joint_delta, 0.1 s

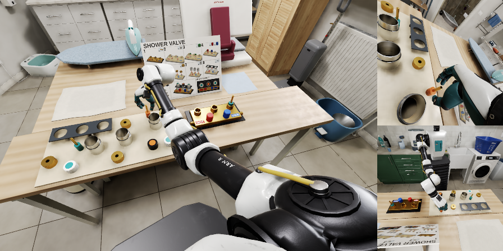R joints 50 -2 63 21 -81 -37, 661 -143 80, 0 0 -100, 77 64 0, 36, tips 15 21 124, 24 72 125, 6 73 125, -10 40 66, -22 39 60. Torso joints 335. Base. Camera 82 -41 630, 54 -32 -78, -48 -88 2

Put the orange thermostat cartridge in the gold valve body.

R490501471504537485501t500500500i500500500m500500500r500500501l500500500 B500500500
